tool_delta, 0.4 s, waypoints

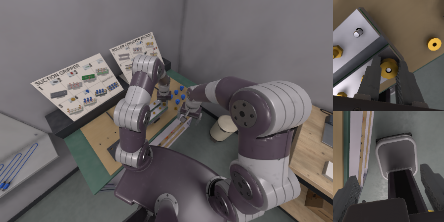R 124 568 318, 0 100 0, 92 0 -38, 94. L -16 667 508, 0 100 -1, 100 0 -5, 25. Base. Camera 1630, 0 83 55, 100 0 0

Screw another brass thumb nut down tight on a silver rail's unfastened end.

R500500500 L501501501500500498511
